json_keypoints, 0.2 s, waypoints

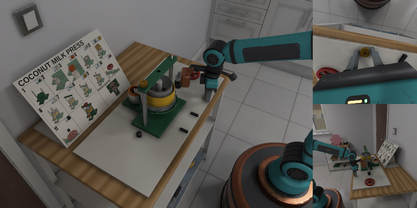R 512 85 28, 0 1 -100, -54 84 0, 35. Camera 183 838 792, 44 -53 -72, -77 -64 0
{"arm": {"points": [511.4, 83.9, 147.7, 526.6, 61.2, 27.6, 496.9, 107.9, 27.8]}}

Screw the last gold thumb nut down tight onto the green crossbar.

{"arm": {"points": [512.6, 84.6, 155.6, 517.8, 76.1, 35.6, 506.9, 93.2, 35.7]}}
